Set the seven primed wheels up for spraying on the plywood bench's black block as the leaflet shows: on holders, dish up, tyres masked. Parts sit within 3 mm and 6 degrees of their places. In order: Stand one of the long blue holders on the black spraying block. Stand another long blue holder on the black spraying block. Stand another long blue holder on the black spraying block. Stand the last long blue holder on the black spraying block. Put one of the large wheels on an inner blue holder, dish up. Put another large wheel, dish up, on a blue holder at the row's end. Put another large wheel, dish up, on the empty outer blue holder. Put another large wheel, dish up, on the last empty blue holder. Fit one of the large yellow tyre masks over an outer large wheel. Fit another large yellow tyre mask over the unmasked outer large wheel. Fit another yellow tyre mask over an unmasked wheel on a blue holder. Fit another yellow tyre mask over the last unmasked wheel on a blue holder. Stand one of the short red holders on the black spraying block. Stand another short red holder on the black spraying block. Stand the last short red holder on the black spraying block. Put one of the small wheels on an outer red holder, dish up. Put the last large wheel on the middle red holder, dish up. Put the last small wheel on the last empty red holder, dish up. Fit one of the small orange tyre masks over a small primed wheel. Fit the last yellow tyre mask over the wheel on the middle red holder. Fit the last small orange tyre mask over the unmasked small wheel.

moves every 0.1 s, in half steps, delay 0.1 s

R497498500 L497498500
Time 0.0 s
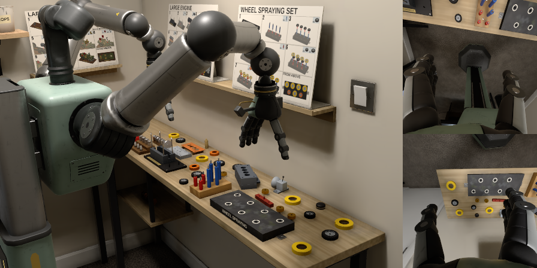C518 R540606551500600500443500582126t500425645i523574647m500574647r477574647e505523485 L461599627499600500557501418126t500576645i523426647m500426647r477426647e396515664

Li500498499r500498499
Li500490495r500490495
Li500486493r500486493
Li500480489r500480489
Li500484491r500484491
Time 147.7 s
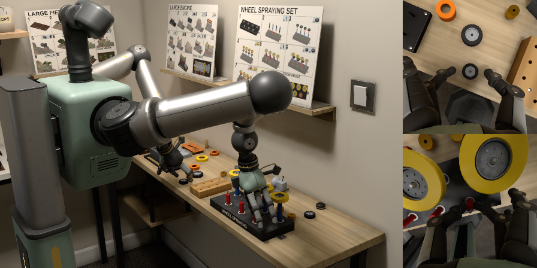C518 R534662565512599503533499406009t500486644i523578645m500512646r477578645e536556499 L474672656532587539576501435051t500536645i523398630m500467647r477398629e438560682

L497514500t500488500m500512500
L497508500t500498499m500503499
Lt500496499i500501501m500506499r500504503
Lt500496499i500503503r500506505
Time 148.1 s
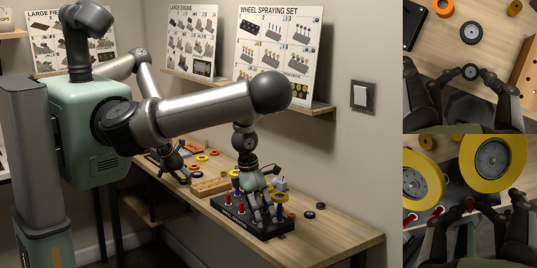C518 R534662564512599503533499406009t500486644i523578645m500512646r477578645e536556499 L475674655532586538576501435034t500528645i523398630m500476647r477398629e439562682

Li500504503m500505499
Li500504503r500505504
Rt500506498m500490496 Li500503502r500505504
R499496502t500502499m500497499 L496496499i500505504r500505504e503490495
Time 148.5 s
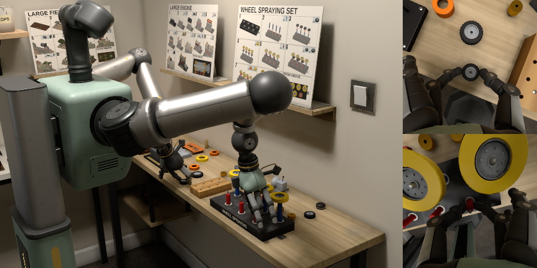C518 R534662564512599503533499406009t500486644i523578645m500512646r477578645e536556499 L475674655532586538576500435032t500528645i523402633m500478646r477403634e439563682

R499494502t500499500m500501500 L496484499i500506504r500504503
L502462494502502501500
R497494498t500499500m500501500 L507444483500506500500
R497488498t500499500 L519436459500512500500
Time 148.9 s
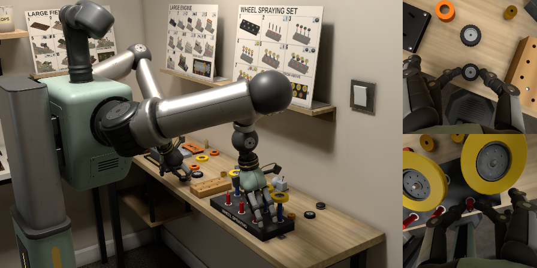C518 R535662565512599503533499406012t500485644i523578645m500514646r477578645e536556499 L475669655532587538575501434032t500527645i523409638m500477646r477408638e439559681

R498478499t500497500i500503499m500503500r500503499 L530440440500518500500e523450460
R498462499t500493500i500510495m500507500r500510495 L539450424500520500500e541440431
R498450499i500514492r500513493 L544462416500522500500e545450426
R500438500i500514492r500514492 L546472410500522500500
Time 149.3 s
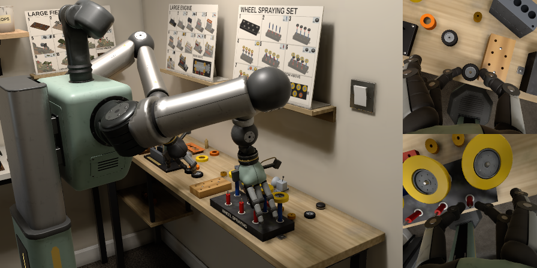C518 R534656565512599503533499406020t500481644i523583643m500518646r477583642e535554497 L482657641537587534566501425032t500527645i523409638m500477646r477408638e443547672

R502430497t500497500i500513491r500512492 L545480412500522500500
R511422491i500510492r500510493 L542486420500522500500
R523418485i500509493r500509493e478468469 L543488422500522500500
R536434474 L541490421500520500500
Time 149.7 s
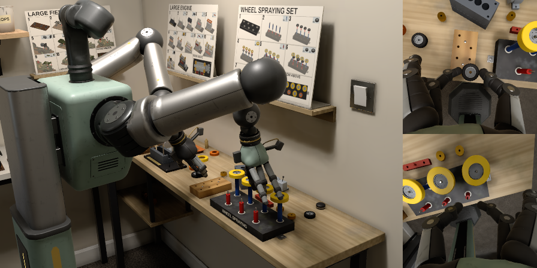C518 R537641563512599504533499406027t500477644i523597633m500521646r477597633e531548492 L493653623542587527553502415032t500527645i523409638m500477646r477408638e453543659

R544454470 L546490415498522499500
R532478476 L547494413498524499500
R515494489 L543498418500522500500e527508451
R505502496 L528502446500514500500e518506464
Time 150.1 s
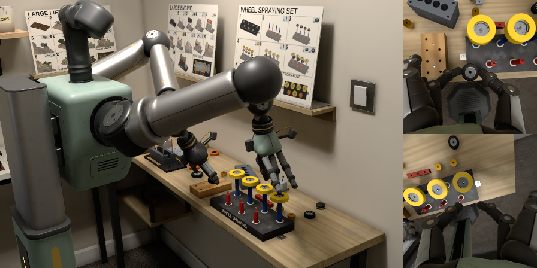C518 R544632558512599504533500406027t500477644i523603629m500521646r477602630e528546485 L502652606545587521540501408032t500527645i523409638m500477646r477408638e459544648

R500504500 L513504475498506499500
R497502500 L500504493498502499500
R497502500
L497500500
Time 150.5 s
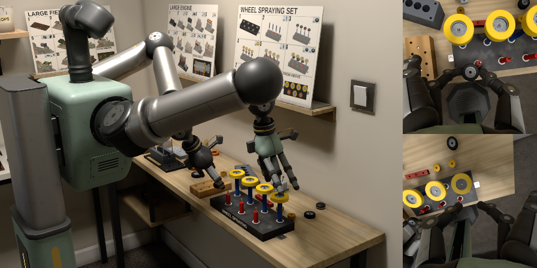C518 R545633557512599503533499406027t500477644i523603629m500521646r477602630e528546485 L507653598546587518534501406032t500527645i523409638m500477646r477408638e462545643

hold
R497498500
hold
hold
hold
